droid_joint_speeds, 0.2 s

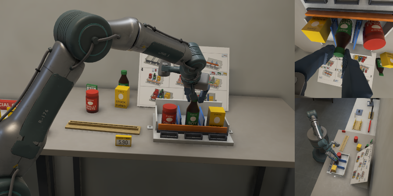R joints 83 28 83 36 41 -59, 215 -701 147, 45 -46 -77, 72 69 1, 27. Torso joints 22. Base. Camera -615 10 581, 78 -49 -38, -51 -86 5

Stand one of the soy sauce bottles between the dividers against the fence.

[-0.01, -0.02, 0.01, -0.01, 0.01, 0.02, 0.58, 0.000, 0.000, 0.000, 0.00]
